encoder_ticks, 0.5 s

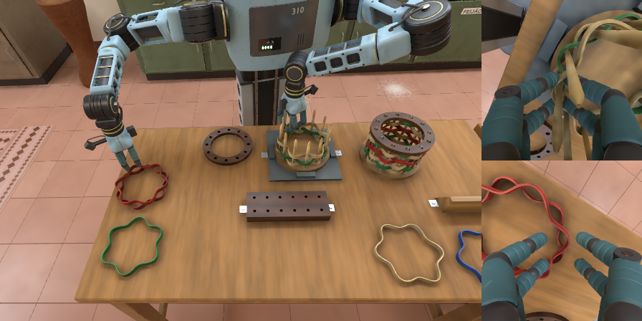R joints 107 126 -119 117 -106 81 -24, 235 -530 64, 0 0 -100, -95 -31 0, 31, tips 18 -24 131, 19 24 131, -19 24 131, -19 -25 131. L joints 100 11 -116 133 -99 66 140, 222 11 80, 0 0 -100, 95 32 0, 3, tips 18 10 129, 19 -10 130, -19 -10 130, -19 10 130. Torso joints 725. Base. Camera 894 -263 742, -64 9 -76, 20 98 -5
3269,3487,695,3377,845,2975,1776,31,18,-24,131,19,24,131,-19,24,131,-19,-25,131,3181,2173,734,3558,920,2801,3645,3,18,10,129,19,-10,130,-19,-10,130,-19,10,130,725,0,0,2048

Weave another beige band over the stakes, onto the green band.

3269,3487,697,3378,846,2976,1776,32,18,-24,131,19,24,131,-19,24,131,-19,-25,131,3177,2163,714,3551,901,2786,3653,0,20,-3,124,16,10,119,-22,11,119,-22,-12,118,724,0,0,2048
